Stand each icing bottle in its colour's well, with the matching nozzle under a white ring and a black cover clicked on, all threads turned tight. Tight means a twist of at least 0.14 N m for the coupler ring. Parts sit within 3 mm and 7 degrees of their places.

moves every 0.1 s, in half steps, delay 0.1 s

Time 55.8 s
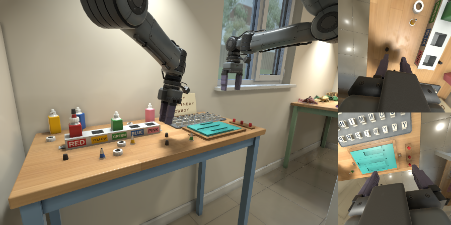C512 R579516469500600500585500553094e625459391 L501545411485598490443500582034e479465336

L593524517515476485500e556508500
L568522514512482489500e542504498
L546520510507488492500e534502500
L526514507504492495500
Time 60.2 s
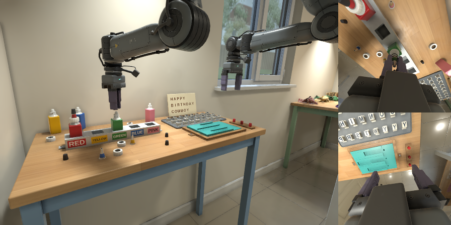C512 R579516469500600500585500553094e625459391 L447533418500600500523500597016e509471356

L501524497
L500510500
hold
hold
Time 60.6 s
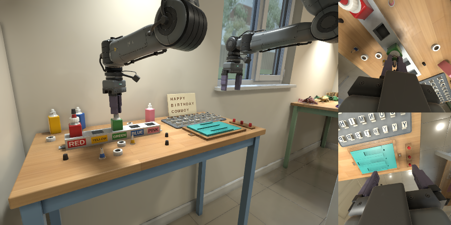C512 R579516469500600500585500553094e625459391 L447538418500600500523500597016e507471354

hold
L500502500500500500529
hold
hold
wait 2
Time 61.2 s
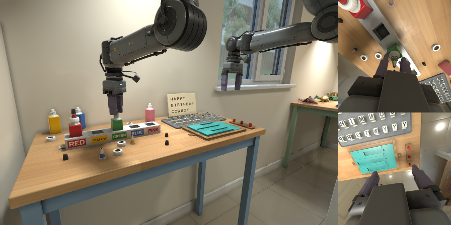C512 R579516469500600500585500553094e625459391 L447538418500600500523500597042e507471354

hold
L500484500
L500456500
L501446506500496500500e525500534
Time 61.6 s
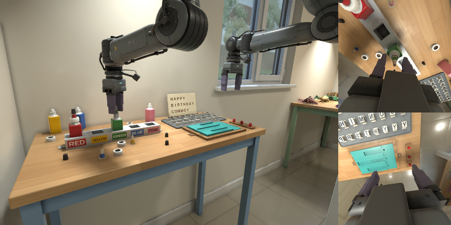C512 R579516469500600500585500553094e625459391 L447535418500600500523500597045e508471355

L501452515500488500500e516500535
L499472541500476500500
L503500578500460500500
L504520606500446500500
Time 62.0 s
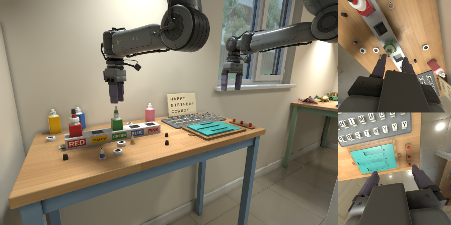C512 R579516468500600500585500553094e625459391 L448527425500600500508500600045e510471361

L505532617500438500500
L507544616500436500500
L508560609500436500500
L504574588502440499500
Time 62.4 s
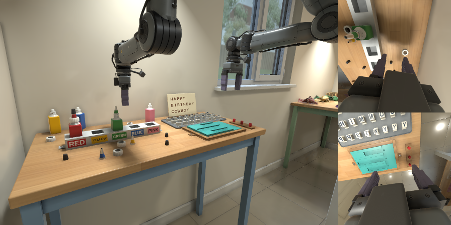C512 R579516469500600500585500553094e625459391 L449536451500600499462501592045e494472371

L502582560503446501500
L504576534501458502500
L504562516500470500500
L501540506502482499500
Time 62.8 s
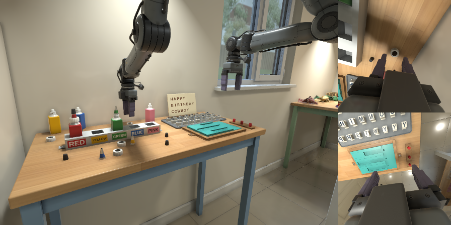C512 R579516469500600500585500553094e625459391 L449552462500600499431501572045e488469385

L500520500503492501500
hold
hold
hold
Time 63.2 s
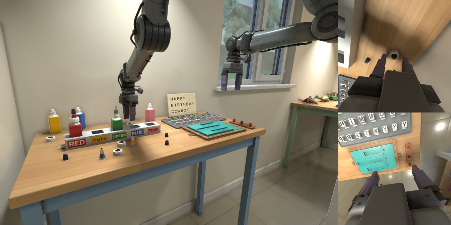C512 R579516469500600500585500553094e625459391 L449556462500600500427500568045e488469387

hold
hold
L500522500
L499540498
L502534499
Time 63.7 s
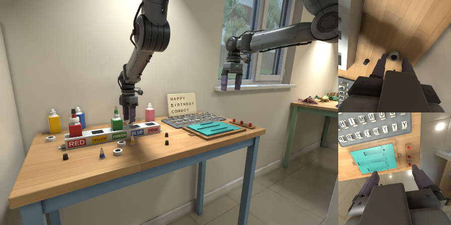C512 R579516469500600500585500553094e625459391 L449560462500600500427500568045e487468388

L502522499
L500512500
hold
hold
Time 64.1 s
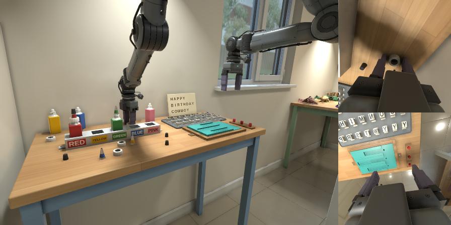C512 R579516469500600500585500553094e625459391 L449564462500600500427500568045e486467390

hold
L500500500500500500479
L500500500
hold
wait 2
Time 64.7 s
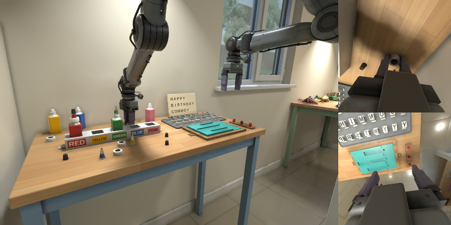C512 R579516469500600500585500553094e625459391 L449564462500600500427500568030e486467391

hold
L500496500500498500492
L500470496500486500500
L499440489500470500500
L499416469499450498500
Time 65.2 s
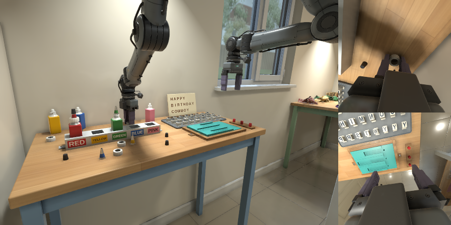C512 R579516469500600500585500553094e625459391 L449561462500600500424500565030e488468389

L498402445497432499500
L496408420498424501500
L495420405498424501500
L494432395499424498500
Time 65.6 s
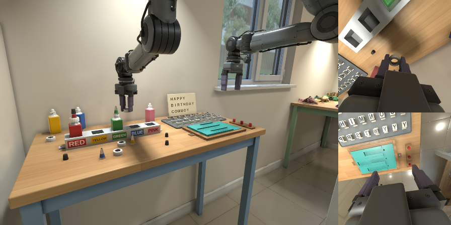C512 R579516469500600500585500553094e625459391 L449541451500600500403500523030e495472375

L493442393499426498500e516500410
L495454401497432499500e516496419
L494468412498442501500e513494434
L497492438500458500500
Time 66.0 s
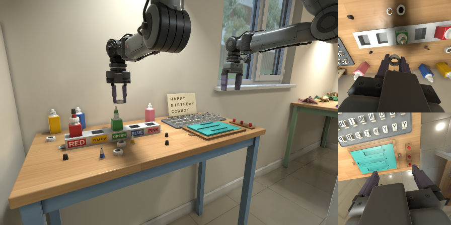C512 R579516468500600500585500553094e625459391 L448528428500600500405500468030e500472356

L498510462500472500500
L500512482498486501500
L499508494
hold
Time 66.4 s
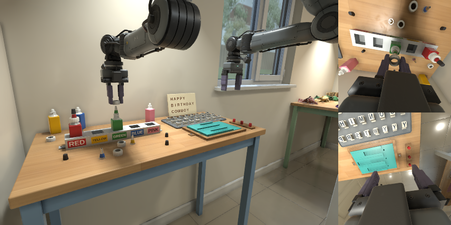C512 R579516469500600500585500553094e625459391 L447528418500600500415500447030e503471350

hold
hold
hold
L500518500
L501536502
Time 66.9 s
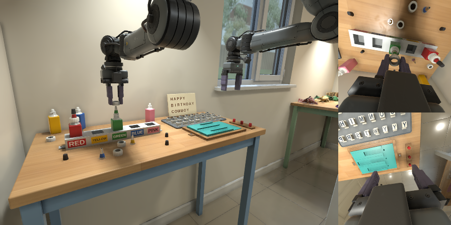C512 R579516469500600500585500553094e625459391 L447528418500600500415500447030e503471350

L501540502
L500534500500500500500
L499522498
L500508500
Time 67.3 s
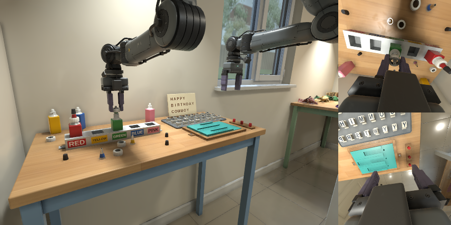C512 R579516469500600500585500553094e625459391 L447536419500600500415500447030e507471355

hold
hold
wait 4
L501500497
hold
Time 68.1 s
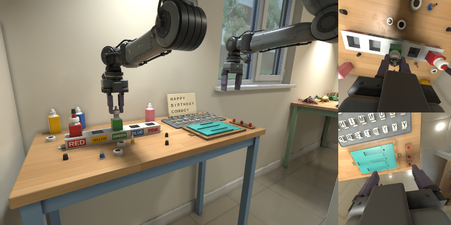C512 R579516469500600500585500553094e625459391 L447537418500600500415500447030e507471355

hold
hold
hold
L498500501
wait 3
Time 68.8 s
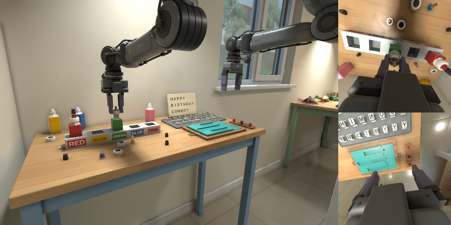C512 R579516469500600500585500553094e625459391 L447537418500600500415500447030e507471355

hold
L502500499
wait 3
L500502500
L500504500
L500506500
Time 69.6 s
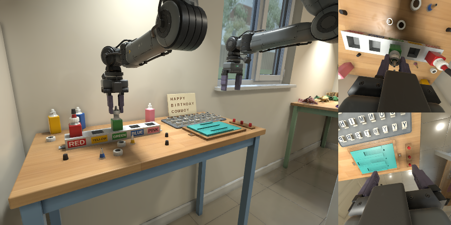C512 R579516469500600500585500553094e625459391 L447537418500600500415500447030e507471355

L500506500
hold
hold
hold
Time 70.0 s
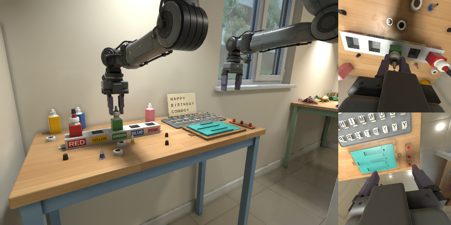C512 R579516469500600500585500553094e625459391 L447539418500600500415500447030e508471356

L500502500
L500506500500504500500
L500506500500528500500
L498502501500558500500
L500502500500586500500
